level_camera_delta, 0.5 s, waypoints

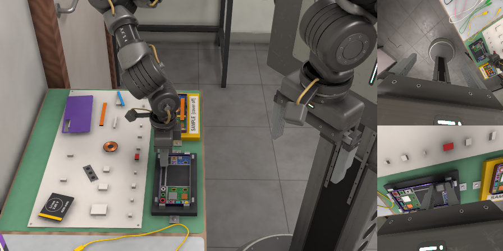R -54 911 886, 0 100 0, -1 0 100, 27. L 189 512 513, 0 100 0, -63 0 77, 110. Base. Camera 957, 1 67 74, 100 -1 0

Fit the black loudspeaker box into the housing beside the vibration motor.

R505503499500502500498 L500500500 B500500500
